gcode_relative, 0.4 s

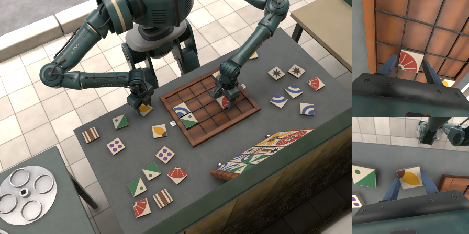R 277 -253 21, 0 1 -100, -30 95 1, 56. L 436 61 31, 1 0 -100, -100 0 -1, 70. Base. Camera 1005 -476 1220, -44 23 -87, 51 86 -3

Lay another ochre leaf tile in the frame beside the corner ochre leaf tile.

T1 G91 G1 X0.9 Y3.0 Z17.3 A0.0 B0.0 C-0.5 S47.2
T2 G91 G1 X-0.3 Y2.8 Z13.2
